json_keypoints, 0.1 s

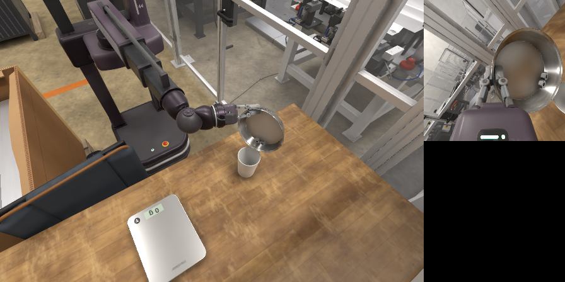R 837 214 1093, 31 95 -2, 65 -23 -72, 3. Camera 1154 -122 1559, -50 30 -81, 52 85 -1
{"arm": {"points": [799.4, 100.1, 1095.2, 829.7, 216.6, 1101.2, 844.5, 211.4, 1084.8]}}

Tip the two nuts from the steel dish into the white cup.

{"arm": {"points": [812.7, 84.9, 1099.0, 845.7, 200.3, 1108.7, 856.9, 196.7, 1092.6]}}
